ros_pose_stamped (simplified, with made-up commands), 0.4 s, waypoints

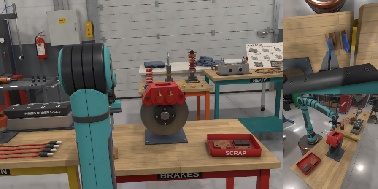R 543 171 882, 0 0 -100, -40 92 0, 4. Base. Camera -517 -306 1322, 93 28 -25, 27 -96 -6
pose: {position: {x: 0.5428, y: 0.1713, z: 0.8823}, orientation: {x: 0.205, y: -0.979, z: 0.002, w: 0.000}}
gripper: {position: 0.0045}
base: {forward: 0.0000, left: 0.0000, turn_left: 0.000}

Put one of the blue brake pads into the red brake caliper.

pose: {position: {x: 0.5974, y: 0.1247, z: 1.0231}, orientation: {x: 0.407, y: -0.913, z: 0.001, w: 0.001}}
gripper: {position: 0.0000}
base: {forward: 0.0001, left: 0.0000, turn_left: 0.000}
